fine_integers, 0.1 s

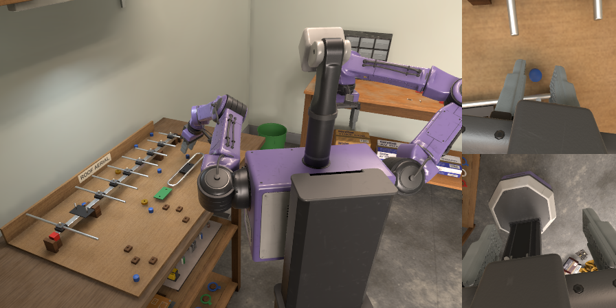R 380 -189 300, 0 0 -100, 0 -100 0, 94. L 700 337 62, 32 32 -89, 71 -70 1, 30. Base. Camera -676 287 859, 85 -9 -52, -11 -99 -1
38009,-18878,30022,-31399,-22,-13,9400,70018,33672,6150,-26701,-11211,-6423,3021,0,0,0

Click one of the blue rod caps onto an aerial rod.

38042,-18871,30022,-31399,-22,-10,9400,69940,33738,3664,-26702,-11200,-6436,3021,-14,0,0
